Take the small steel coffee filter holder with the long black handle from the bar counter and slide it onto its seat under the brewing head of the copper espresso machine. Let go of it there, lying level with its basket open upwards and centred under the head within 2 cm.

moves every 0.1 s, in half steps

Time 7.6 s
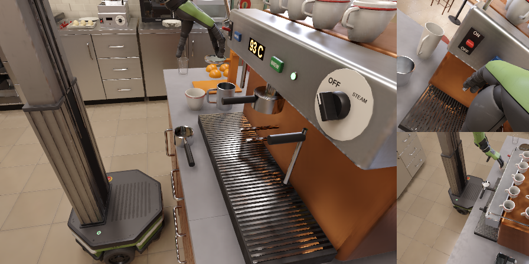C534 R499542416500600500598500520096t515488623i521606624m504606625r487607622e480428381

hold
Rt507504501i500503499m500501500
Rt537527501i501509496m500509499r500504499
Rt558557487i503525486m500522495r499513495
Rt551582467i505530479m500539482r497528485
Rt511588453i505530475m500536479r496531480
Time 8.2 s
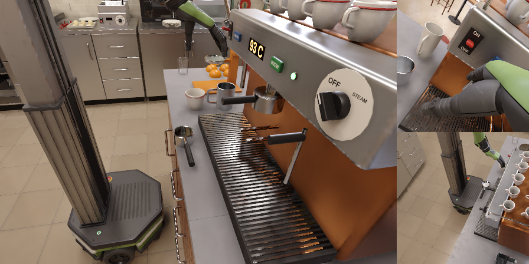C534 R499542416500600500598500520074t574539612i524627613m504630620r486621616e480428381

Rt486562463i503516485r496522484
Ri501505494r498509492
Rt491509494m501503496
Rt496503499i499481511m501493504r500495504
Rt501499502i498459510m501467513r502477513
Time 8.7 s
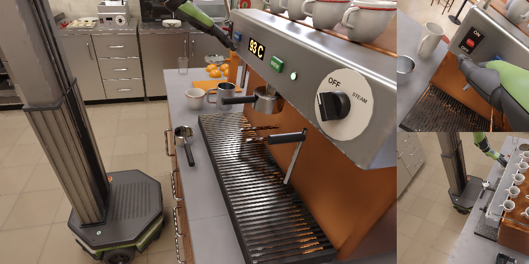C534 R498543416500600500598500520028t561600576i526638604m504648607r483642601e481428381

Rt503496503i497448501m501446508r503453512
Rt502496503i498462492m500449498r503450503
Rt502497502i499482492m500469492r502463494
Rt502498501
Ri500498499m500496498r500493496
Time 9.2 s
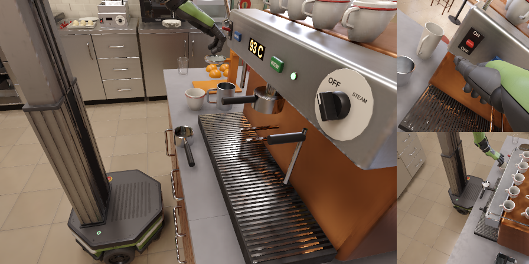C534 R499542416500600500598500520000t563597580i523582606m505587612r487583609e480428381

Rr500496497
R496504488500498500500m500499500r500498498
R491512469498496500500
R486522452498494498500
R484528442496494499500
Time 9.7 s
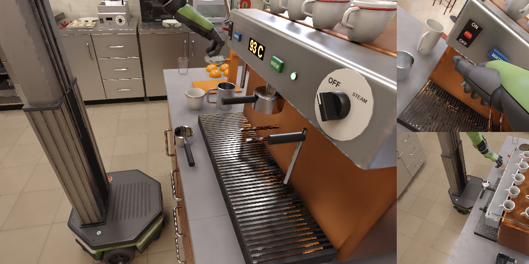C534 R497545411500600499597500523000t564596580i523580605m505584611r487578606e475433367

R484532440495492497500
R485534444495492495500
R485536446495492493500
R485538448493494493500
R485540448492494491500
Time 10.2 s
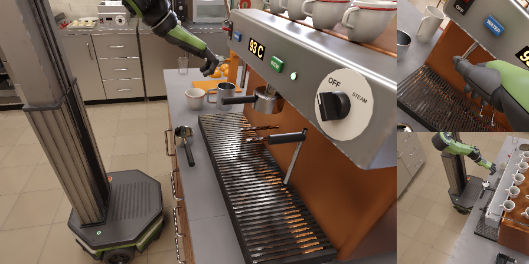C534 R494554395505600495596496529000t564596580i523580605m505584611r487578606e451455340

R488544449490494489500
R488546451490494489500
R491548455488494490500
R494546462489494492500
R497540470491496493500
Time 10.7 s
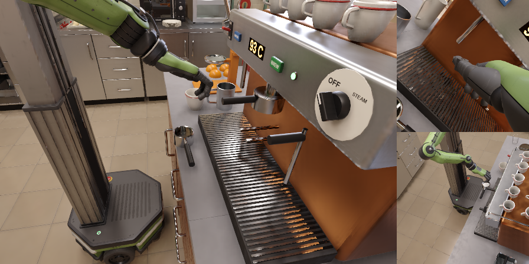C534 R491566383515598487593491535000t564596580i523580605m505584611r487578606e423480332

R497526482493498495500
hold
R500502498
R502500500
hold
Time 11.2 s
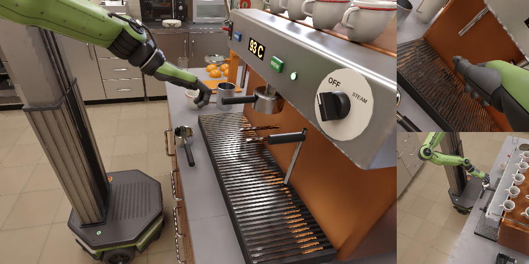C534 R491569380517597484593490536000t564596580i523580605m505584611r487578606e417487332

R500502502
R498514500e500514500
R498528500e500528500
R500542500e494544501
R502552502e488560504
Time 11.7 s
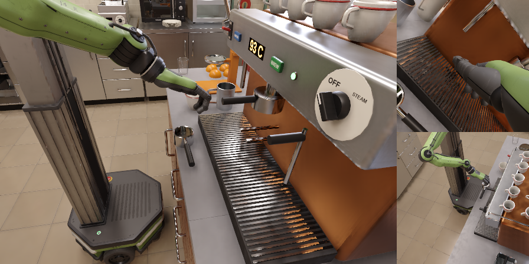C534 R491575380517597484593490536000t564596580i523580605m505584611r487578606e416492332

R502556502e483566505
R500552502e488558504
R500546502e498546500
R503544504e502544500
R502546502e500546500
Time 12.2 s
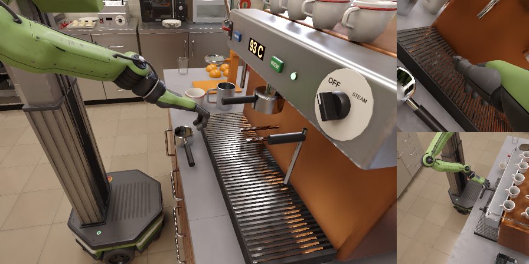C534 R491588380518597484593489536000t564596580i523580605m505584611r487578606e414507333

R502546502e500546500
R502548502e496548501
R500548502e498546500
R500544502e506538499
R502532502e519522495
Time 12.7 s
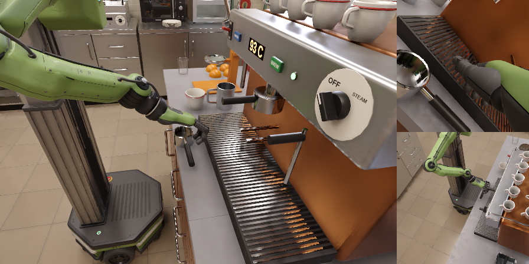C534 R491601380518597484593489536000t564596580i523580605m505584611r487578606e415519333

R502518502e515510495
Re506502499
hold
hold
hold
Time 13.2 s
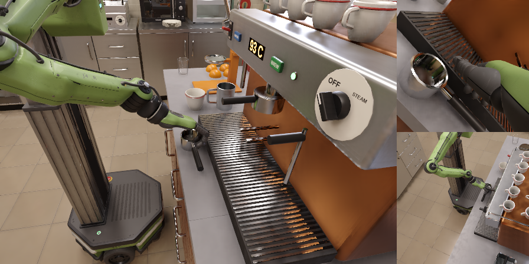C534 R491603380517597484593490536000t564596580i523580605m505584611r487578606e417520332

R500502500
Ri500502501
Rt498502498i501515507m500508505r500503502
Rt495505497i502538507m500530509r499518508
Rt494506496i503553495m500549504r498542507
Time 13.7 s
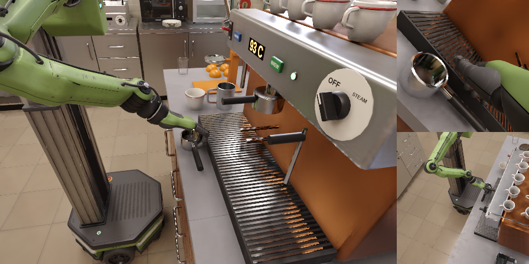C534 R491603380517597484593490536000t563597578i524597613m505595617r486584609e417520332

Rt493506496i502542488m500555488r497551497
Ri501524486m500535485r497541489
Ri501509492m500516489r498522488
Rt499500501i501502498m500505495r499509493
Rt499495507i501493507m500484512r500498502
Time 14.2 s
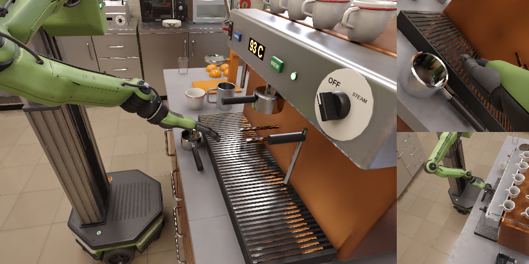C534 R491603380517597484593490536027t556603575i527642599m505649606r483640603e417520332

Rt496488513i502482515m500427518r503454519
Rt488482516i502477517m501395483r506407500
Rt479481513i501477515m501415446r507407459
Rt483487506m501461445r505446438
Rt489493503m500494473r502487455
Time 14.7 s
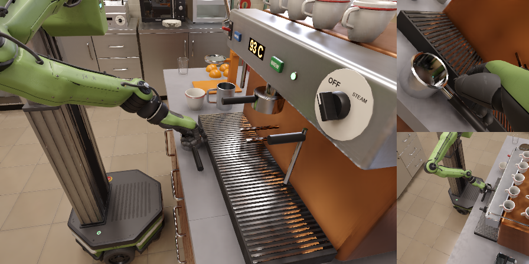C534 R491603380517597484593490536000t536582594i529614620m506540574r490537576e417520332

Rt497497501i500496501m500500493
Rt500498501m500501495
R507498503500496498500t500498500
R517492507499486496500
R526486510499474492500
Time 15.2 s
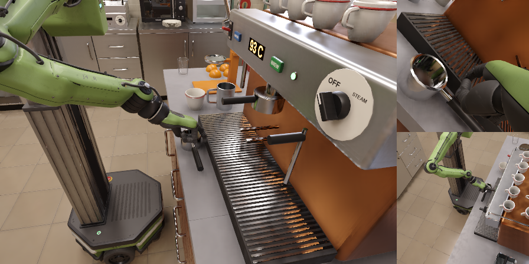C534 R492603380518597485592489538000t533579594i529609621m505540565r490538559e417520332

R533484513498468490500
R534484511498466488500
R532484509498464488500
R527486506498464488500
R523488504498464488500
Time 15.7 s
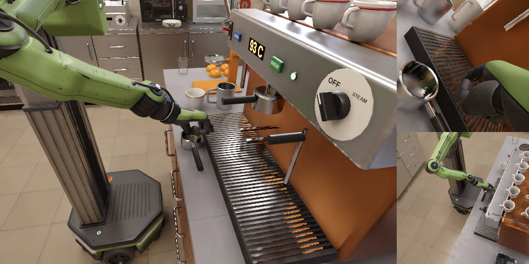C534 R501598383531595490575482564000t533578594i529610621m505540564r490538559e423515332

R520490501498464488500
R517490495498464486500
R513492492498464486500
R509492490498464486500
R506492489496466487500
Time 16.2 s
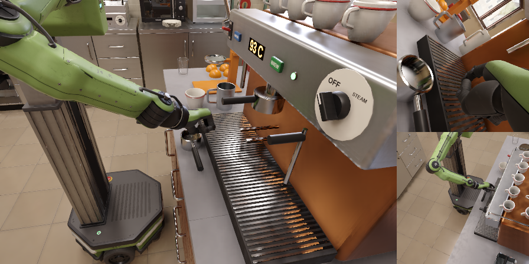C534 R506595383545589502544476586000t533578594i529610621m505540564r490538559e426512332

R504490485496466487500
R499488482496464488500
R497488480494464489500
R496486478494466487500
R498484478494466487500
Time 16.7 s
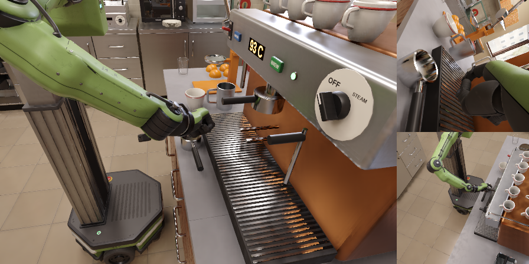C534 R507592378553584514511477597000t533578594i529610621m505540564r490538559e430507332

R498482478492466487500
R498480476492464489500
R498476476490464489500
R500474478490466489500
R504474477490466491500
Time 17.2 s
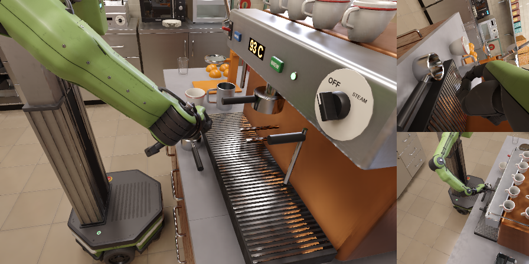C534 R506586372555579526478484596000t533578594i529610621m505540564r490538559e438499333

R507474479489466494500
R509474480489468494500
R508476485491474495500
R505482491493482497500
hold
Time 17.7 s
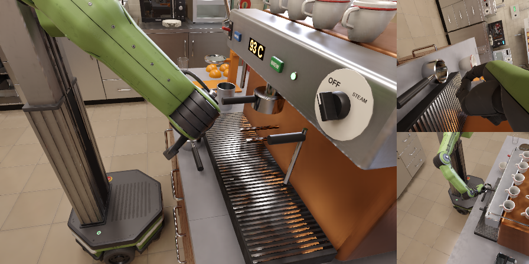C534 R508580368551579533453493588000t533578594i529610621m505540564r490538559e447492337

R500498500
R500500500
hold
R500504500
R500514500e500514500
R500532500e500532500
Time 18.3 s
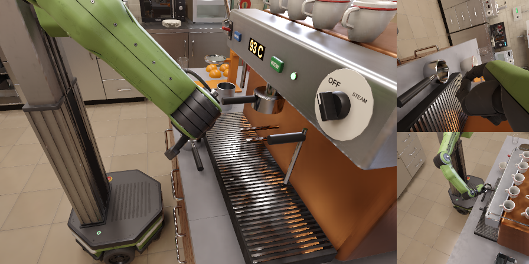C534 R508581368551579533453494588000t533578594i529610621m505540564r490538559e447493337

R500548500e500546500
R502556500e500548500
R502556502e500548500
R502550502e500546500
R502536500e500544500
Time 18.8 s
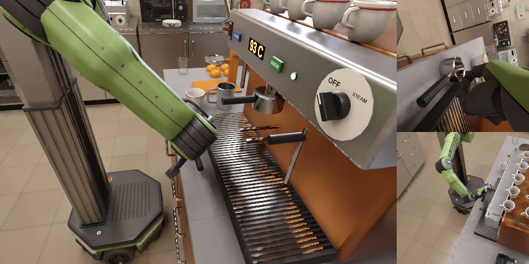C534 R508594368552579532453495588000t533578594i529610621m505540564r490538559e447505337

R502520500e500526500
hold
hold
hold
hold
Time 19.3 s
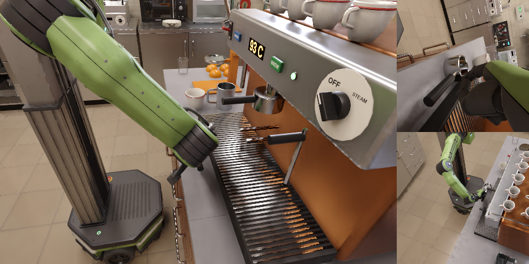C534 R508597368551579533453494588000t533578594i529610621m505540564r490538559e447509337

R518504509488506504500
R535508519477512508500
R534518521469508511500
R519528517468502515500
R504534510471494519500
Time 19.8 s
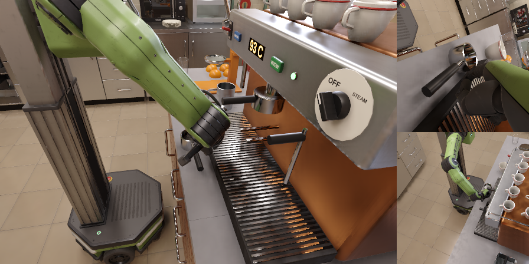C534 R513600371548586516457506590000t533578594i529610621m505540564r490538559e457502344

R490534502477490522500
R472528492492490524500
R455520487506494521500
R445516489513500518500i501499501
R441514498516506514500
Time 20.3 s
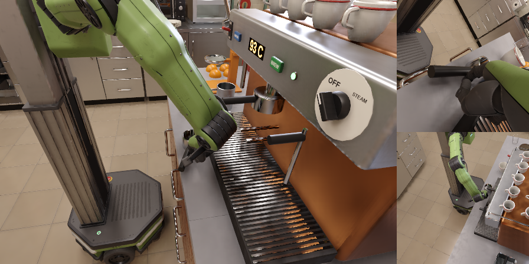C534 R505608369528595512450504587000t533578594i528609621m505540564r490538559e464503349

R443512511518510511500i501500500
R447510523518510511500i501502499
R453508532516512510500i501503499
R458508541515516508500i501504499
R465506548513520506500
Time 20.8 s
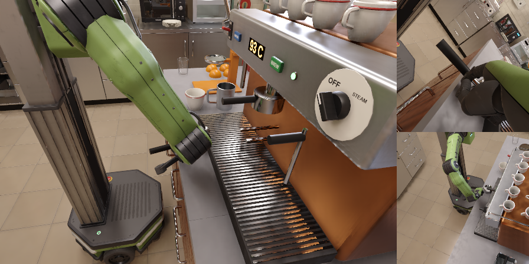C534 R491611376521595524461486591000t533578594i529609622m505540564r490538559e455508342

R476500549513522506500i500503499
R482482525520518509500
R486466500529512514500i499502499
R482462503531510515500
R475466522529510516500i499499500
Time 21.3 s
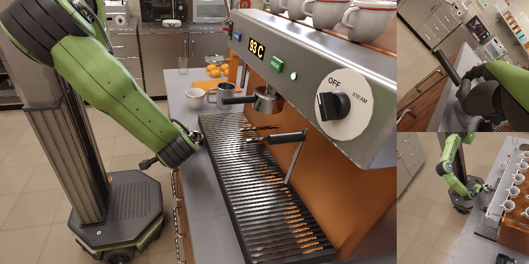C534 R486606382517591539477465591000t533578594i529612621m505540564r490538559e445513336

R467474544529512518500
R461484559527516518500
R457498570521520519500
R453510573515522518500
R460514563509520515500
